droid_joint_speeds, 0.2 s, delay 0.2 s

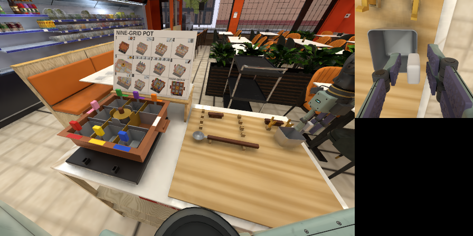R joints 68 112 -85 64 -72 103 -15, 734 -330 1006, 0 0 -100, 25 -97 0, 36. Torso joints 605. Base. Camera 235 31 1344, 71 27 -65, 36 -93 0

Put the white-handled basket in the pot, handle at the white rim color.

[0.00, 0.00, 0.00, 0.00, 0.00, 0.00, 0.00, 1.00, 0.000, 0.000, 0.000, 0.00]
